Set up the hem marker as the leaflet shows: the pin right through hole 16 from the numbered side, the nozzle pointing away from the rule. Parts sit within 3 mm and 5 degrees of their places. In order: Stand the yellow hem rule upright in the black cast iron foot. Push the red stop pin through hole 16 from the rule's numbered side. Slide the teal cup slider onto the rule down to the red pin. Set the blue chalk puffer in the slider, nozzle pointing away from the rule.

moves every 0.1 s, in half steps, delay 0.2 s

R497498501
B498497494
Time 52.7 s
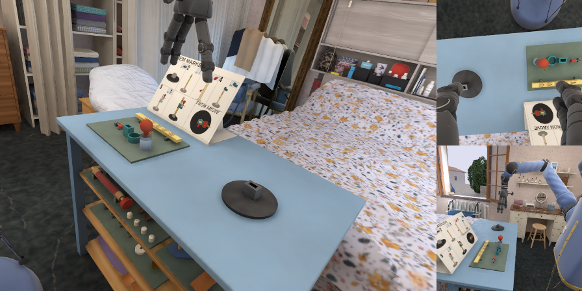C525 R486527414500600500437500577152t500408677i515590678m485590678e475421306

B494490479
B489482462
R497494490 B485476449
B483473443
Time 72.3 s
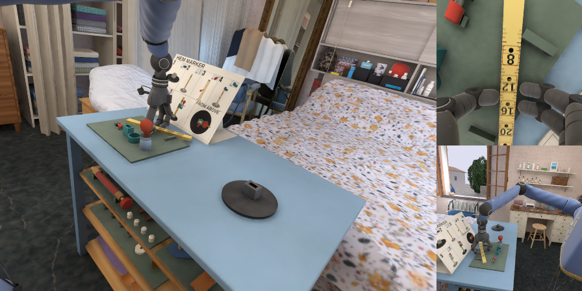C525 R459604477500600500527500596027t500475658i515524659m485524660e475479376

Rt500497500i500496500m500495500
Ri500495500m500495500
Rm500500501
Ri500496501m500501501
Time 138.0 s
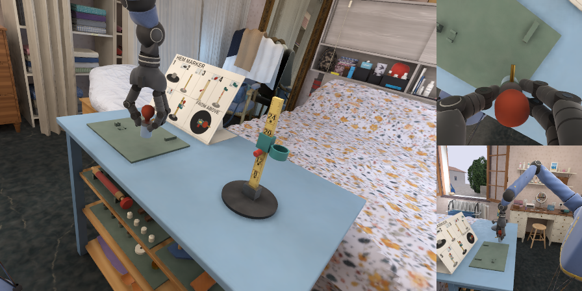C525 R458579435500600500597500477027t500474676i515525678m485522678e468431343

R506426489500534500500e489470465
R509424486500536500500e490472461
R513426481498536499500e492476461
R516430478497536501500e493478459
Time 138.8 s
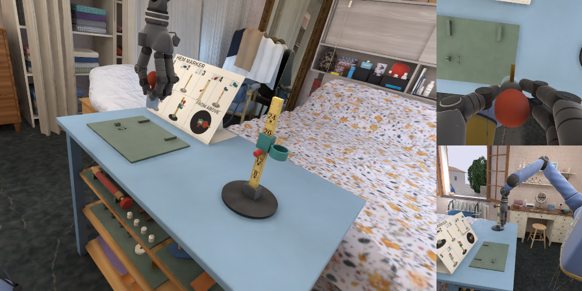C525 R464550428500600500575500433027t500474676i515525678m485522677e464420326

R530442462498536499500
R533444460498536499500
R535448459498536499500e494486456
R538450456498536499500e492486455
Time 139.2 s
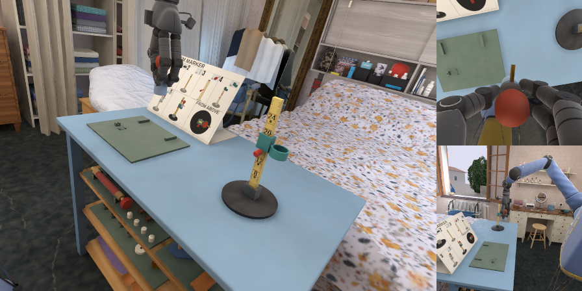C525 R470537419500600500553500415027t500474676i515525678m485522677e463416314

R539454454498536499500e496492456
R541458453498536499500t500513496i500488496m500490497e498496457
R544460452498536499500e499496460
R544464452498536499500e500498462
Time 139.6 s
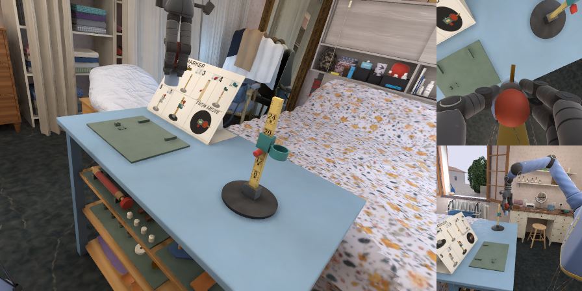C525 R479527409500600499528499404027t500474676i515525678m485522677e461413303

R546466452498538499500e500500464
R548470451498538499500e501502466
R551472450498536499500e503504467
R553478450498536499500e504506470
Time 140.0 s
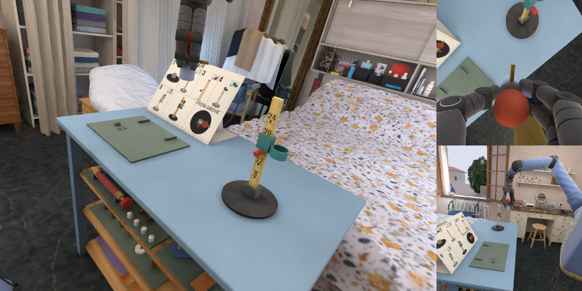C525 R490520399499600499500499400027t500474676i515525678m485522677e461412294

R552482452498536499500
R554486453498538499500
R555490455499536497500
R560494455499536497500
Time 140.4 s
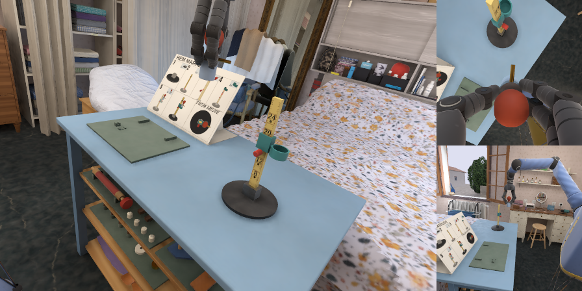C525 R502515387499600499473499404027t500474676i515525678m485522677e461413286

R561498457498536499500
R562504460498536499500e514516496
R571514465498532499500
R581524468499526497500
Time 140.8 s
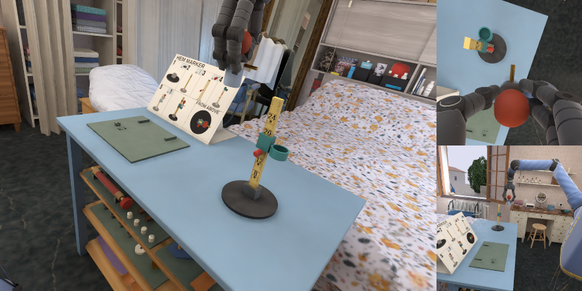C525 R516515378498600499447498415027t500474676i515525678m485522677e464417281

R584540478499516497500
R583554492
R576564511
R566570529e541546554
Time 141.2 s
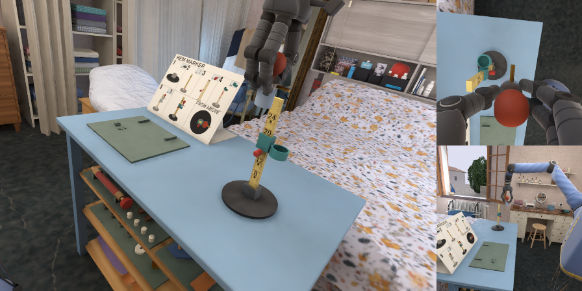C525 R533522372498600499434498425027t500474676i515525678m485522677e469422282

R550570538e536542557
R536562542
R524550540
R516536533
